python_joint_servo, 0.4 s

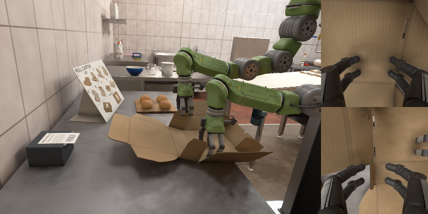R joints -7 26 39 39 126 141 44, 600 -136 72, -9 0 -100, 3 100 0, 44, tips 18 -28 141, 18 32 140, -18 32 140, -18 -32 140. L joints -16 6 46 48 43 -123 -31, 542 62 -6, 1 0 -100, 0 100 0, 66, tips 19 41 142, 18 -41 142, -18 -41 142, -18 41 142. Torso joints 707. Base. Camera 846 730 404, -14 -93 -33, -99 13 5
right.servo_j([-0.115, 0.455, 0.674, 0.687, 2.200, 2.455, 0.765])
right.gripper.move(0.044)
right.move_thumb(0.018, -0.028, 0.141)
right.move_index(0.018, 0.032, 0.140)
right.move_middle(-0.018, 0.032, 0.140)
right.move_ring(-0.018, -0.032, 0.140)
left.servo_j([-0.285, 0.106, 0.795, 0.836, 0.742, -2.143, -0.547])
left.gripper.move(0.066)
left.move_thumb(0.019, 0.041, 0.142)
left.move_index(0.018, -0.041, 0.142)
left.move_middle(-0.018, -0.041, 0.142)
left.move_ring(-0.018, 0.041, 0.142)
torso.move(0.707)
base.move(0.000, 0.000, 0.000)

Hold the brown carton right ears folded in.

right.servo_j([-0.115, 0.463, 0.667, 0.683, 2.202, 2.452, 0.767])
right.gripper.move(0.031)
right.move_thumb(0.018, -0.025, 0.144)
right.move_index(0.018, 0.022, 0.144)
right.move_middle(-0.018, 0.022, 0.144)
right.move_ring(-0.018, -0.022, 0.145)
left.servo_j([-0.286, 0.112, 0.772, 0.829, 0.727, -2.121, -0.558])
left.gripper.move(0.071)
left.move_index(0.018, -0.046, 0.144)
left.move_ring(-0.018, 0.044, 0.145)
